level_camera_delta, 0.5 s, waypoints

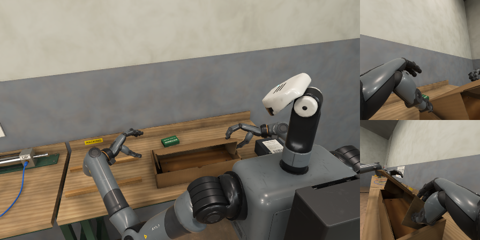R 213 685 968, -73 67 -15, -64 -59 49, 43, tips 16 17 124, 26 76 125, 6 76 125, -15 74 121. L -216 643 915, 77 48 42, 0 66 -75, 84, tips 17 4 123, 28 -96 124, 6 -97 124, -17 -96 121. Base. Camera 1688, -3 50 87, 100 5 0

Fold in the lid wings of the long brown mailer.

R507515494511486474496t501502500i500497500m500498500r500500500 L489503563485484517499t500500500i500500500m500500500r500500500 B500500500
